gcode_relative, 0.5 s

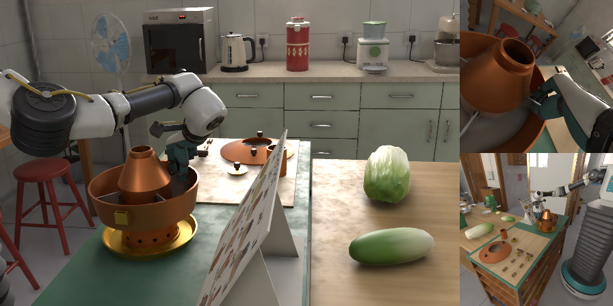R 398 -479 133, 5 8 -100, 47 88 9, 0, tips 15 40 124, 24 53 126, 6 54 125, -10 43 56, -22 41 51. Base. Camera -392 -1099 567, 80 48 -36, 50 -86 -4

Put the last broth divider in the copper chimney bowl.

G91 G1 X-0.1 Y0.5 Z15.8 A0.0 B0.0 C0.0 S20.4
M100 (thumb) -0.8 -14.9 1.9
M100 (index) 0.8 16.2 0.5
M100 (middle) 0.1 12.9 1.4
M100 (ring) 0.2 -2.9 4.9
M100 (little) 0.0 -1.6 4.6
